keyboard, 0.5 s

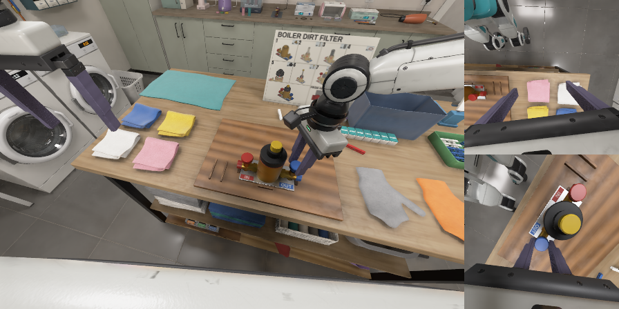R 191 393 266, 0 100 0, -20 0 98, 36. L -320 227 263, 0 100 0, -100 0 6, 128. Camera 488, 0 79 61, 100 0 0

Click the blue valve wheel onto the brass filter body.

R> f21 x10
